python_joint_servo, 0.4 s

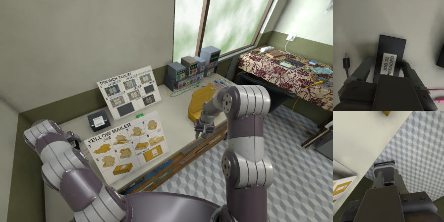R joints -5 47 -12 110 3 34 4, 476 -144 126, -1 2 -100, -1 -100 -2, 30. L joints 55 70 4 61 9 29 -22, 412 662 16, 22 18 -96, 65 -76 0, 87. Torso joints 673. Base. Camera 22 9 790, 69 7 -72, 10 -100 0
right.servo_j([-0.093, 0.821, -0.203, 1.925, 0.044, 0.602, 0.064])
right.gripper.move(0.030)
left.servo_j([0.960, 1.230, 0.068, 1.063, 0.153, 0.503, -0.380])
left.gripper.move(0.087)
torso.move(0.673)
base.move(0.000, 0.000, 0.000)

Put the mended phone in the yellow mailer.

right.servo_j([-0.094, 0.820, -0.204, 1.924, 0.043, 0.603, 0.065])
left.servo_j([0.957, 1.237, 0.066, 1.059, 0.138, 0.508, -0.364])
left.gripper.move(0.077)
